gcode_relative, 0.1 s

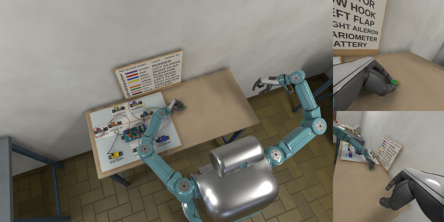R 474 -389 242, -4 31 -95, 75 64 18, 15, tips 15 26 124, 15 68 126, 7 44 74. L 631 26 12, -25 -78 -57, -95 30 -1, 3, tips 16 -34 124, 16 -60 126, 7 -44 66. Base. Camera 28 336 1356, 41 -13 -90, -33 -94 -2

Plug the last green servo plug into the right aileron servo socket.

T1 G91 G1 X0.0 Y0.0 Z0.0 A0.0 B0.0 C0.0 S15.0
T2 G91 G1 X0.5 Y4.2 Z9.4 A-0.1 B0.0 C0.5 S0.0
T2 M100 (thumb) -0.1 1.1 0.6
